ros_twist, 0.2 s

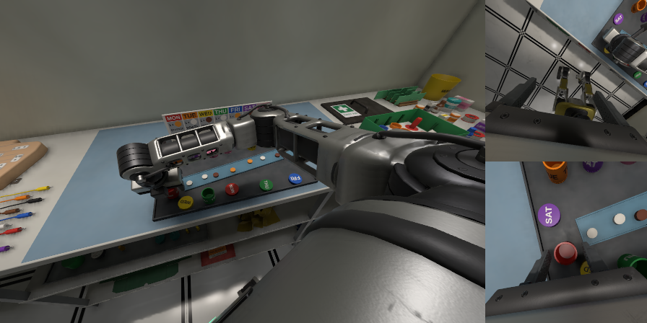R 473 -40 36, 32 -12 -94, -36 -93 0, 60. L 305 154 373, 0 0 -100, 0 -100 0, 110. Base. Head -37 46. Camera 105 -48 460, 56 -42 -72, -60 -80 0

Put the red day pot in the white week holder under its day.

right_twist: {linear: {x: 0.000, y: 0.000, z: 0.000}, angular: {x: 0.00, y: 0.00, z: 0.00}}
right_gripper: {position: 0.060}
left_twist: {linear: {x: 0.000, y: 0.000, z: 0.000}, angular: {x: 0.00, y: 0.00, z: 0.00}}
left_gripper: {position: 0.110}
cmd_vel: {linear: {x: 0.000, y: 0.000}, angular: {z: 0.00}}
head: {pan: 0.00, tilt: 0.00}
